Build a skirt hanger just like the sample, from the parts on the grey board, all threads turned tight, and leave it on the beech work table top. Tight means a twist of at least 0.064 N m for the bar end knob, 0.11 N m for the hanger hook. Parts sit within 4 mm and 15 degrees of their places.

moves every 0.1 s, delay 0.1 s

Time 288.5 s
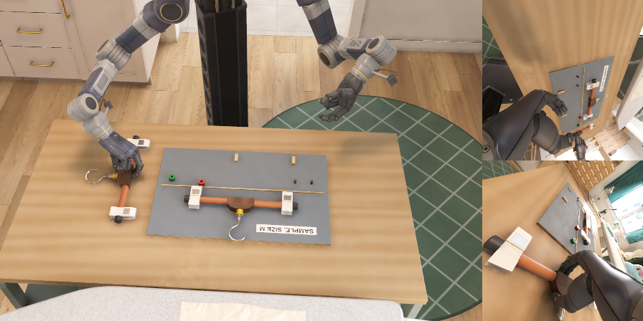C549 R411808510494596474597500476037t514520625i524570625m506575625r490543556l478541551e399766603 L560764532412503453491401509040t515481624i524425626m507425625r490460566l479461560e585781621

R502502502t500490499i500513500m500509500r500498504l500500503
Rt501492500i500515500m500505500l500499503
Rt501495500i501514500m500502500r500498507l501498506
Ri501510500l500499503
Rr500500504
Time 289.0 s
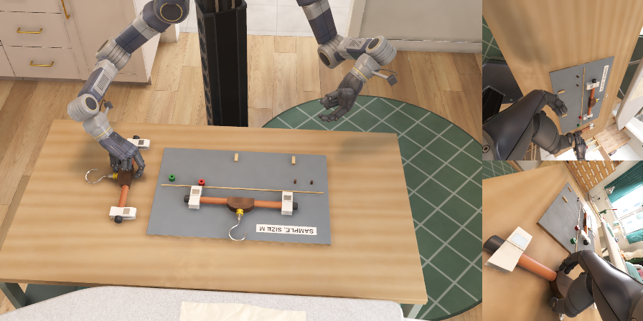C549 R411808510494596474597500476056t515512624i523584625m506582625r490540562l479540556e399766603 L560764532412503453492401509040t515481624i524425626m507425625r490460566l479461560e585781621

Ri501504501r500500502l500500502
Rr500500502
Ri501501501r500500502
Ri501500500l500500502
Ri501499500
hold
Ri500498500l501499500
hold
Ri500497500
hold
Ri500496500
Ri500496500
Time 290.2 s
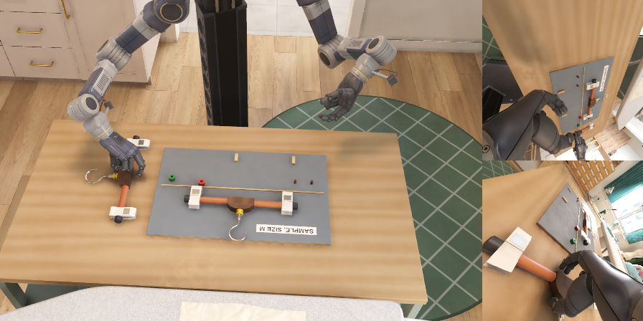C549 R411808510494596474597500476056t515512624i524584625m506581625r490541566l479539559e399766603 L560764532412503453492401509040t515481624i524425626m507425625r490460566l479461560e585781621

Ri500495501
R500499503
R501495504i500495500
R502487506
R503478507i500501499e499499494
R505470508e499499492
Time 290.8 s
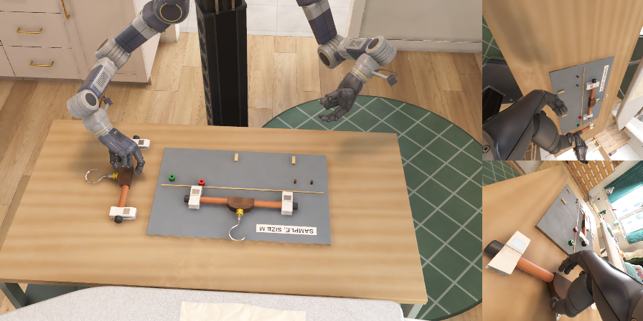C549 R411802512493596474597500476053t515512624i524579625m506581625r490541566l479539559e399766604 L560764532412503453491401509040t515481624i524425626m507425625r490460566l479461560e585781621

R508465508i500502500e498499489
R509460507e500501484
R510458507e499498482
R510460506
R509465505
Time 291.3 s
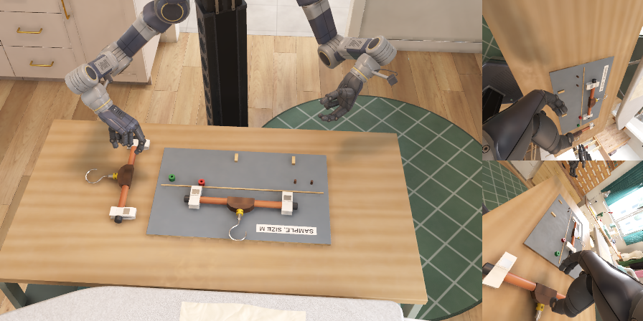C549 R415780515493596474597500476054t515512624i524581625m506581625r490541566l479539559e399766598 L560764532412503453491401509040t515481624i524425626m507425625r490460566l479461560e585781621

R506475504
R504485503
R503493502
hold
hold
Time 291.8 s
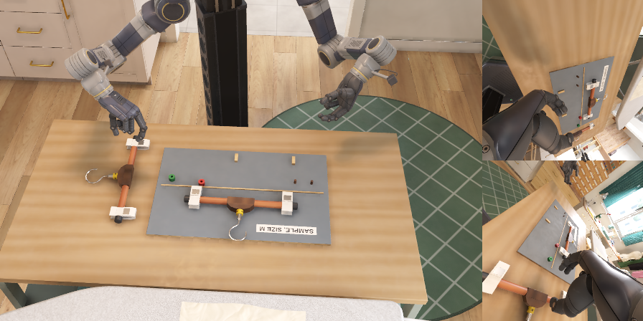C549 R417772516493596475597500476054t515512624i524581625m506581625r490541566l479539559e397763596 L560764532412503453492401509040t515481624i524425626m507425625r490460566l479461560e585781621

hold
hold
hold
hold
hold
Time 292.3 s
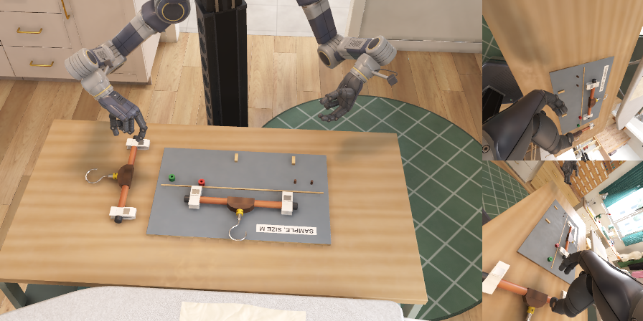C549 R417773516493596475597500476054t515512624i524581625m506581625r490541566l479539559e397763596 L560764532412503453491401509040t515481624i524425626m507425625r490460566l479461560e585781621

hold
hold
